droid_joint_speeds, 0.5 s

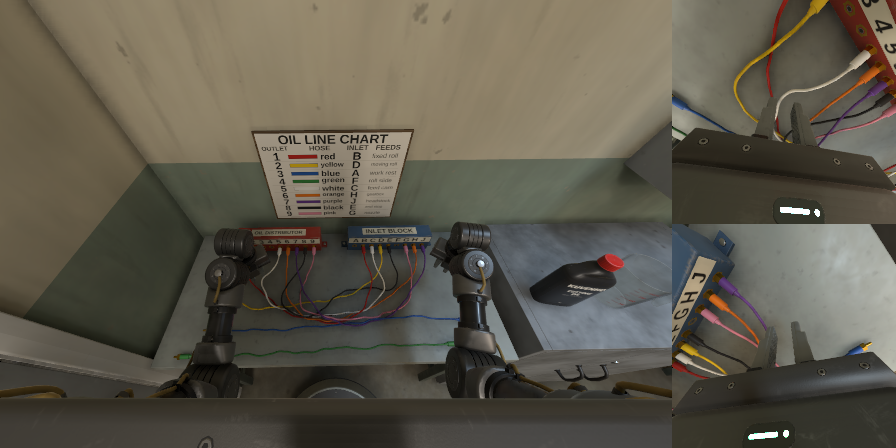R joints 13 3 11 98 -1 -103 24, 512 -349 84, 14 -4 -99, -55 -84 -4, 21. L joints 10 -1 0 104 -4 -108 36, 481 255 85, 10 1 -100, 53 -85 4, 21. Torso joints 930. Base. Head 0 50. Camera 127 0 771, 64 0 -77, 0 -100 0

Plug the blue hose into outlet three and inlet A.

[-0.41, 0.06, 0.02, 0.48, 0.20, -0.10, 0.79, 0.81, -0.42, 0.15, 0.19, 0.45, 0.31, -0.01, 0.64, 0.81, -0.001, 0.000, 0.000, 0.000, 0.00, 0.00]
